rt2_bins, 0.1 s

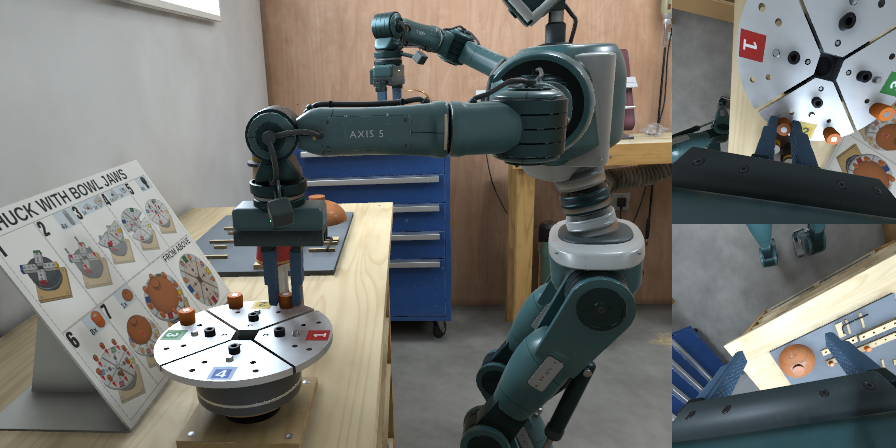R 403 -108 283, 0 0 -100, 0 100 0, 110. L 330 648 124, 3 -1 -100, 97 26 2, 19. Base. Camera 2 1263 403, 37 -89 -26, -93 -36 -6

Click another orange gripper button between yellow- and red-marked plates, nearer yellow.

0 128 128 128 128 128 128 0 128 128 128 128 128 128 176 128 128 128
